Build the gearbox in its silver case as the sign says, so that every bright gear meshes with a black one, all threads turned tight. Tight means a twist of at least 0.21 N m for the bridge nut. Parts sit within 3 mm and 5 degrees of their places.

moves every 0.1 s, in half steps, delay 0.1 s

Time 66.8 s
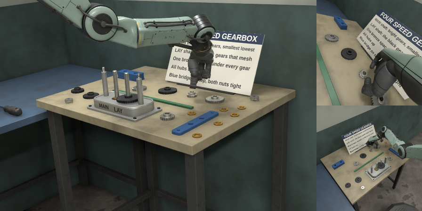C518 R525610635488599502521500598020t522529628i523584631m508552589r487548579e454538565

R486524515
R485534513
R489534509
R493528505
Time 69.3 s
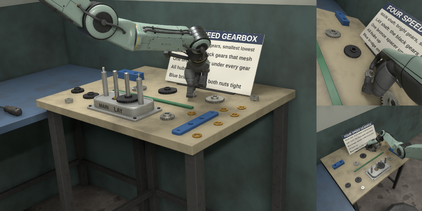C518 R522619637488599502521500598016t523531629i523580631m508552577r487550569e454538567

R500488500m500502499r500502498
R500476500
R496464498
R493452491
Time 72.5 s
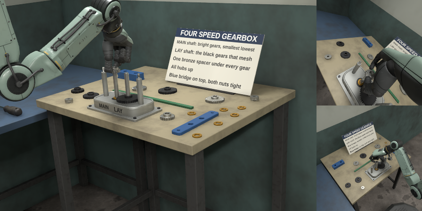C518 R457589617489599503528500596017t523531629i523580630m508554576r487552567e396570539

R500550500500502500500
R500554500
R498558500
R500558498
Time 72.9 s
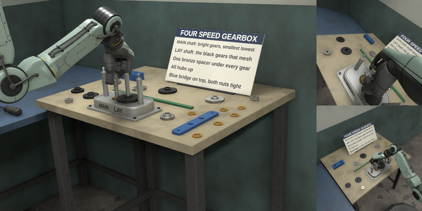C518 R457601617488599503529500596017t524531629i523580630m508555576r487552567e393570537

R500546500
R500532500
R500518500
hold
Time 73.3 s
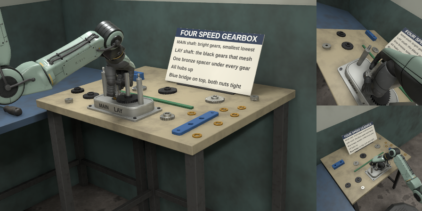C518 R457608617488599503529500596017t523531629i523580630m508555576r487552567e391570536

R498500500
hold
Rt499511496i502489496
R500500500t499505498i501494498
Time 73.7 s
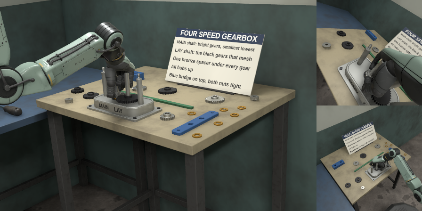C518 R457608617489599504529500596017t523531629i523580631m508555576r487552567e391570535

Rt501500500i499500500
Rt501499500i500501500
hold
R500488500t500498500i500502500
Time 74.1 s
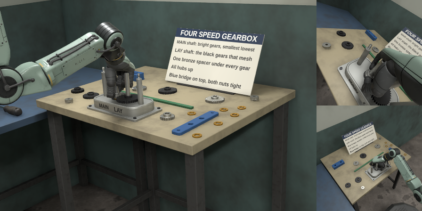C518 R457608617489599504529500596018t524531629i523580631m508555576r487552567e391570535

R498472500t500498500i500502500
R498452502t500498500i500503500
R500436502
R500426500
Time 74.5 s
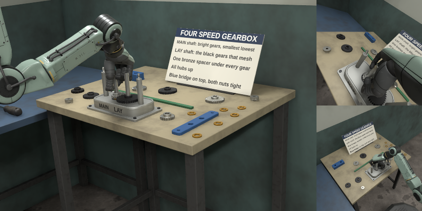C518 R457598617489599504529500596022t523528629i523584631m508555576r487552567e393570537

R500424498
R513428495m500499502r500499502
R529436487498502500500t499500500i499500500m500498507r500497507
R555452473m500498509r500497508
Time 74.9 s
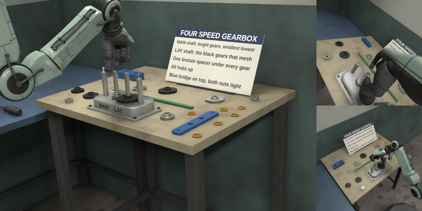C518 R458584616489599504529500596022t523528629i523584631m508554577r487551568e397570540

R576472461500502502500m500499509r500498508
R589488455500504502500m500500506r500500506
R593498455500504500500r500500504
R591512457500504500500m500500502
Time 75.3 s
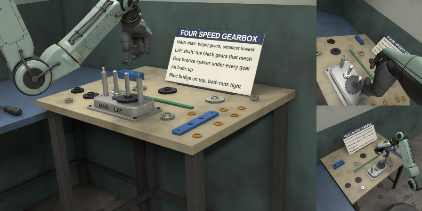C518 R475579607489599504532500595021t523528629i522584631m508552588r487549578e409568543

R587528456
R583544458498504500500
R578554462498504498500
R576558463500504498500
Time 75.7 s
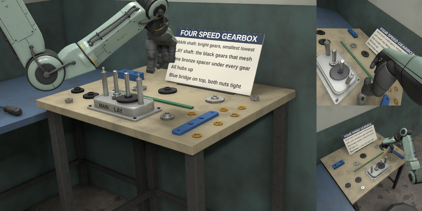C518 R497588596488599504534500594021t523528629i522584631m508552589r487548579e421564542

R574562463500506498500
R572560463
R570558465498504498500
R561554476
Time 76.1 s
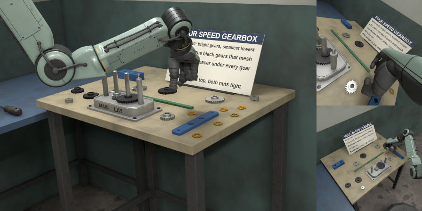C518 R511599589488599505537500593021t523528629i522584631m508552589r487548579e428562541

R543548492500502498500
R528540505
R517534512
R509522511
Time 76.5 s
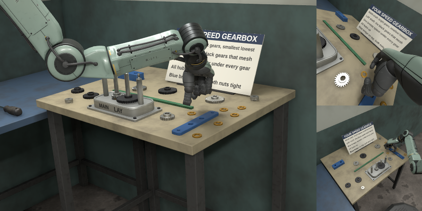C518 R520609587488599505538500593021t523528629i522584631m508552589r487548579e435558540

hold
hold
R498502502i500499500
R493512507t499501499i500499499
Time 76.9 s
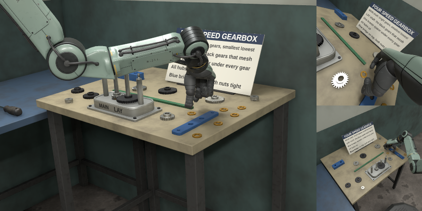C518 R521611588488599505538500592021t523528629i522584631m508552589r487548579e436558541

R488524515t500504499i501496499m500500499r500500499
R490532515t500502500i500498500m500501500r500500501
R493534511t500502500i500498500r500500501
R495528506t501505498i501495498m500500497r500500497
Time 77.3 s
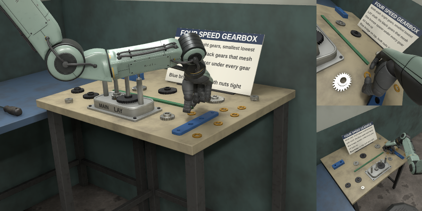C518 R519617591488599505538500592017t522531629i523581630m508553589r487548580e434558542

R498518502t500499500i500499500m500500501r500500499
R500508500t500499501i500502501m500500501r500500501
Rr500500502
hold
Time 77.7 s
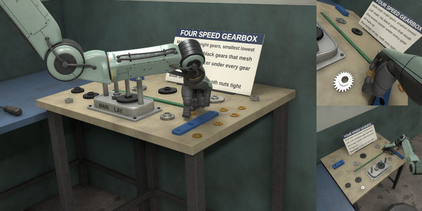C518 R518620591488599505538500592016t523532629i523581630m508553589r487548580e434559542

hold
Rt500501500i500498500
Rt499505500i500495500
hold
R500502500i501495500
Rt501500500i500498500
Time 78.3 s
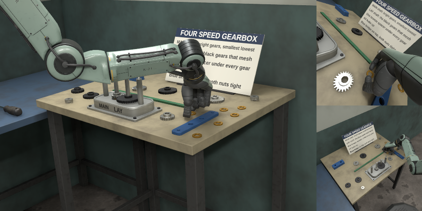C518 R518620591488599505538500592010t522536629i523577631m508553589r487548580e434559542

Rt500499499i500498499r500500499
Rt501501498i501496498m500500496r500500496
hold
Rt501504499i501496499m500500496r500500496
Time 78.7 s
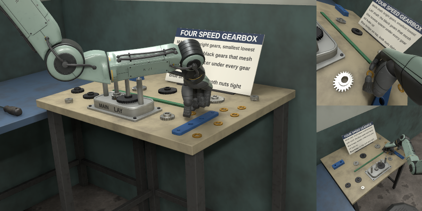C518 R518620591488599505538500592011t522535628i524576630m508553588r487549578e434559542

Rt500504499m500500496r500500497
Rm500500496r500500497
Rm500500496r500501497
hold
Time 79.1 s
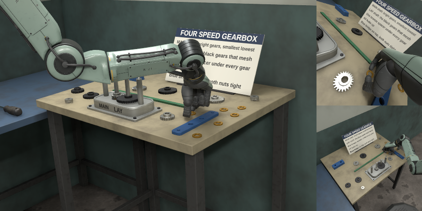C518 R518620591488599505538500592010t523535629i524576631m508553582r487549573e434559542

Ri500495498m500500496r500501497
R500500500
R500498500m500501497r500501497
R500494500
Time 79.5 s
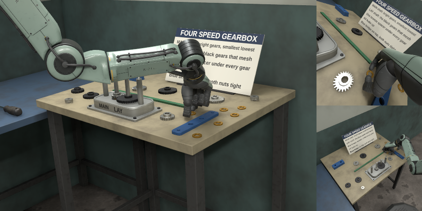C518 R518620591488599505538500592010t523535629i523576631m508553578r487550570e434559542

R500488500
R496474502m500500499r500501499
R488460503
R467446511500496500500
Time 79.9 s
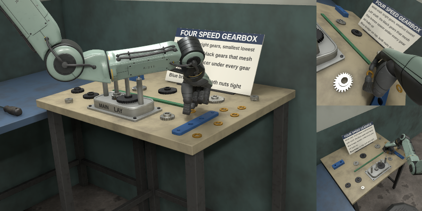C518 R518617591488599505538500592011t523535629i523576631m508554576r487551568e433559542

R444434519500490502500
R432428521500488502500
R425428523500488502500
R423428525500488502500
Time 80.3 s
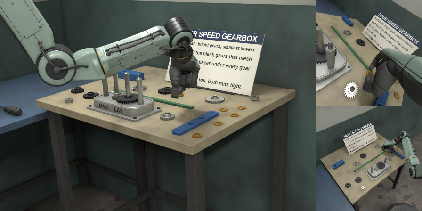C518 R507603595489599504533500594011t523535629i523576631m508554576r487551567e427562542

R423428525502486504500
R421428524502486504500
R421428524500486504500
R415442526500486504500
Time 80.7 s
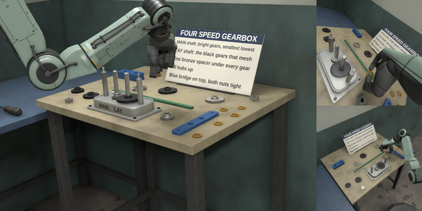C518 R491587600488599503524499597011t523535629i523576631m508554576r487551567e420565543

R413460527500488504500
R419488526500490504500
R434514522502492504500
R461530512502494504500
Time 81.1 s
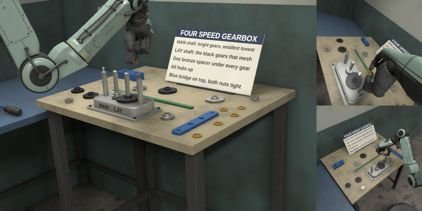C518 R472578606487599502515500599011t523535629i523576631m508554576r487551567e413567544

R487532505
R500520500
R500506500
hold
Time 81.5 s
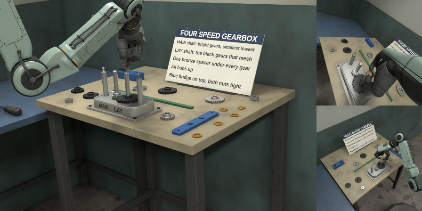C518 R467584607485599502513500599011t523535629i523576631m508554576r487551567e408568543

hold
R500508500
R502518500
R500520500
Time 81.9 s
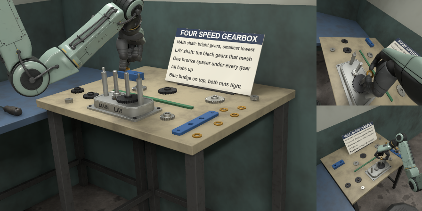C518 R467585607485599502513500599011t523535629i523576631m508554576r487551567e408568542

R500518498
R500524500
R500532500
R500544500
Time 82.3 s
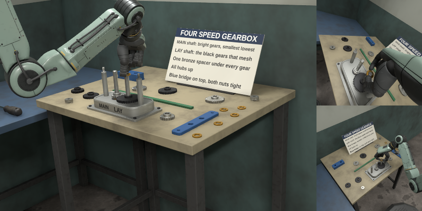C518 R467590607485599502513500599011t523535629i523576631m508554576r487551567e406568542

R500550500
R498550500
R500546500t500503498i501496498
R500536500t499503498m500500501r500500501
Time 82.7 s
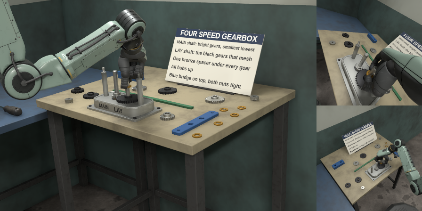C518 R467601607485599502513500599011t523535629i523576631m508554576r487551567e402569540

R500522500
R500510500
hold
Ri500496499
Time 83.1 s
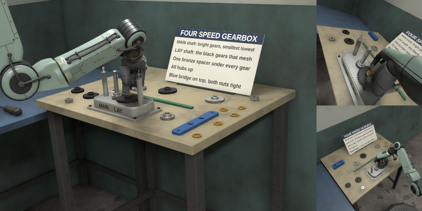C518 R467606607485599502513500599011t522535629i524576630m508554576r487552568e401569540

Rt500502499i500497499m500500501r500499501
hold
Rt500501500i500499500r500501500
R500502500t500499500i501500500m500500499r500501499
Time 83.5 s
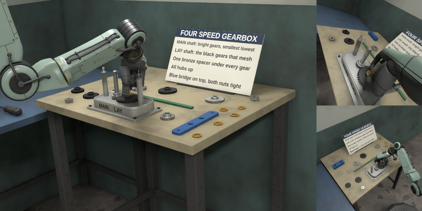C518 R467606607485599502513500599011t522535629i523576631m508554577r487551569e401569539

Ri500501500
R500496500t500499500i500502500
R500480500t500498500
R500464500t500496500i500503500
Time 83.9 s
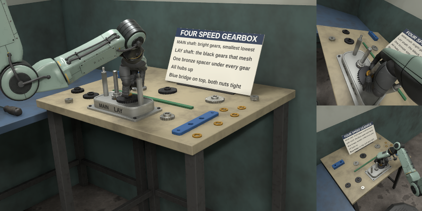C518 R467606607485599502513500599012t522534629i524577631m508554576r487552568e401569539

R500446500t500497500i499504500m500499503r500499502
R500432500t500499500
R502424498m500499504r500499503
R509426495m500500506r500498505
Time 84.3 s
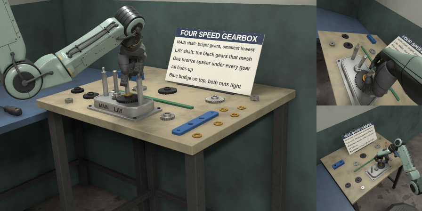C518 R467592607486599502513500599017t522531629i523581631m508553579r487551570e405568541

R530442481m500500507r500499506
R554458465500502500500m500500507r500499506
R573474453r500499505
R582486446500502500500m500500503
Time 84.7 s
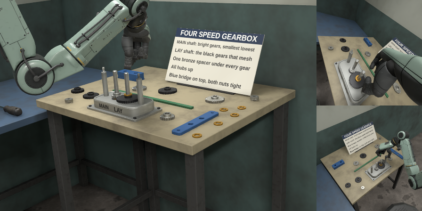C518 R473581603486599502514500599017t522531629i523582631m508552586r487549576e413567543

R586492442498504500500
R584496444
R584502446498502498500
R584512444
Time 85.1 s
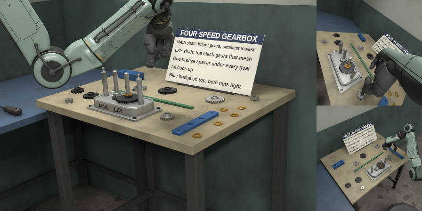C518 R492579590485599502516500599017t522531629i523582631m508552589r487548579e426562541

R584524444500504498500
R582534446
R575544449498504496500
R573550453
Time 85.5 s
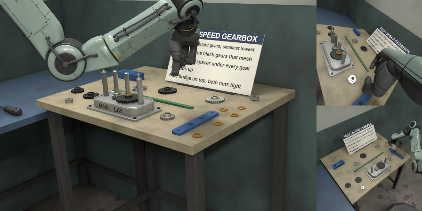C518 R513585576486599503518499598017t522531629i523582631m508552589r487548579e440556537

R571556455498504498500
R569558455
R565558456498502496500
R560552462498502496500
